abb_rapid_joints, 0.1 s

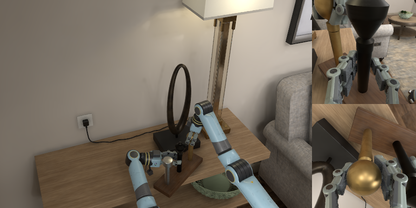R joints 120 -8 27 8 -113 -42, 747 -101 933, 23 11 -97, -80 59 -12, 42. L joints 98 -5 28 81 -102 -77, 695 -16 874, -24 -96 -16, -97 25 -4, 25. Torso joints 92. Camera -428 570 2100, 75 -31 -58, -38 -93 1
T_ROB_R: MoveAbsJ [119.8,-7.7,27.5,7.9,-113.0,-42.2], vmax, fine, tool0;
T_ROB_R: g_MoveTo 42.4;
T_ROB_L: MoveAbsJ [98.4,-5.4,27.6,81.3,-101.5,-77.3], vmax, fine, tool0;
T_ROB_L: g_MoveTo 25.1;
Set_torso [91.6];

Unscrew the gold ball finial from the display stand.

T_ROB_R: MoveAbsJ [118.8,-8.1,30.4,6.2,-114.0,-70.5], vmax, fine, tool0;
T_ROB_R: g_MoveTo 32.5;
T_ROB_L: MoveAbsJ [98.3,-5.2,27.2,81.5,-101.5,-76.1], vmax, fine, tool0;
T_ROB_L: g_MoveTo 0.0;
